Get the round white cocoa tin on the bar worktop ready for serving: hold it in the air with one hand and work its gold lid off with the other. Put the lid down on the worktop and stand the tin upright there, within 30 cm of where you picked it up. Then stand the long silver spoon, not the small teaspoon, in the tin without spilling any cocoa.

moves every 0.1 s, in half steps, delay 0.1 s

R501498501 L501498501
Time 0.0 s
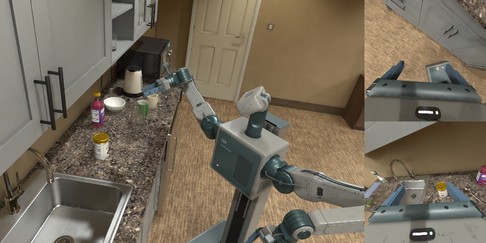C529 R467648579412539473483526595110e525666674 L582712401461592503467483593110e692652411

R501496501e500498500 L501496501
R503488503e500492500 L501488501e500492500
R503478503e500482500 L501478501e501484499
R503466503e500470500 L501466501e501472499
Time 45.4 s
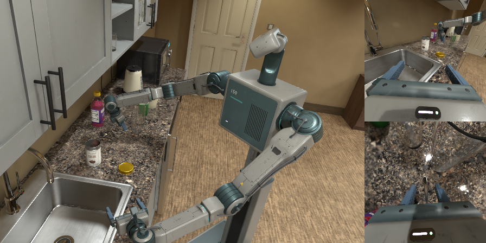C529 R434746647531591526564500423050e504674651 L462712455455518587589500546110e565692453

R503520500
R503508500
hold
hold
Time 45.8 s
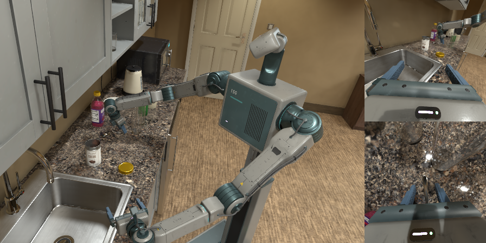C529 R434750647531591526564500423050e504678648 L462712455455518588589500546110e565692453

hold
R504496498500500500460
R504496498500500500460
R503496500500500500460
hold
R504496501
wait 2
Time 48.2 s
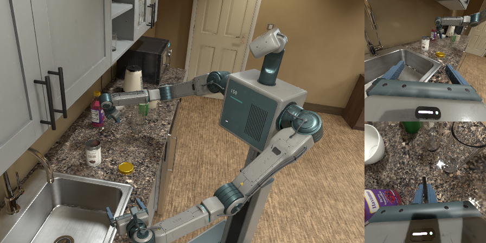C529 R424732646523585548581510442010e500676645 L462712455455518588589500546110e565692453

R452424475536458506500
R453422468534458507500
R456420462534458507500
R457418458537460507500
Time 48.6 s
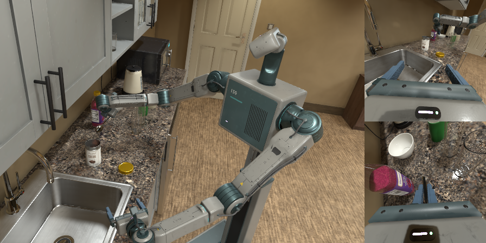C529 R415720641506573568592522468010e497681638 L462712455455518588589500546110e565692453

R460416449537460507500
R462416444539462508500
R466414436539462508500
R470416429540462507500
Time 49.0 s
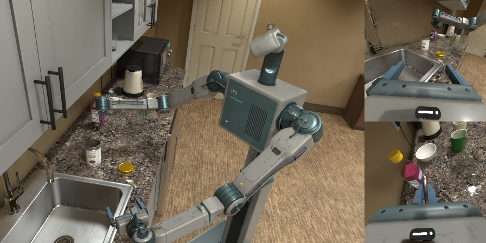C529 R407704631483553583595530500010e496689627 L462712455455518588589500546110e565692453

R474414422543464507500
R478418417543464507500
R482422410544466505500
R485426404544466505500
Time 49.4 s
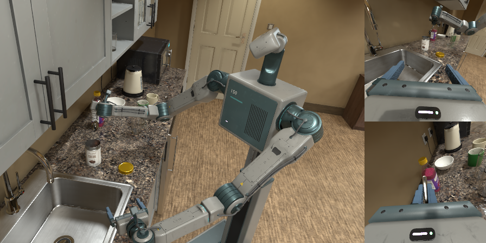C529 R402692619465534587592530525010e496694619 L462712455455518588589500546110e565692453

R490432398547468505500
R494438394548468506500
R500446391548468506500
R502454388547468508500
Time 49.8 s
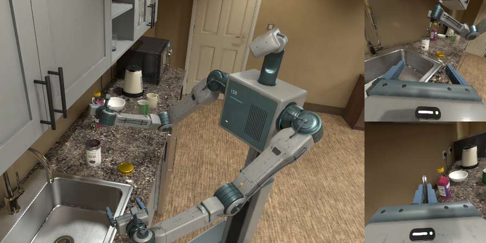C529 R400681601447509585584522550010e499703606 L462712455455518588589500546110e565692453

R505466385547466508500
R508474385544466508500
R511484393540468510500
R513490406533472509500
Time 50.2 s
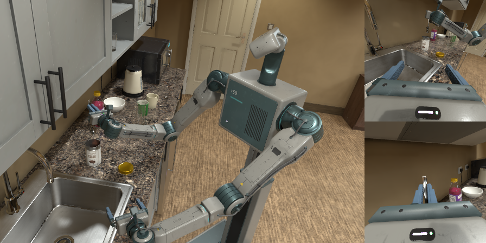C529 R400675581432484572571509570010e507710594 L462712455455518588589500546110e565692453

R511496429526478507500
R509496451517486505500
R505496474510492504500
hold
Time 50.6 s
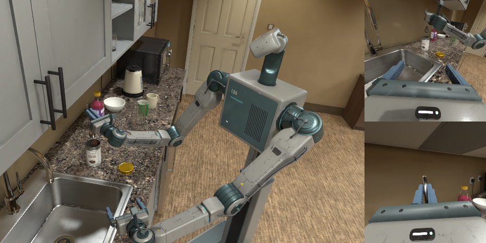C529 R402675569425472560562500578010e513715588 L462712455455518588589500546110e565692453

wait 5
R504496501
R504494501
hold
hold
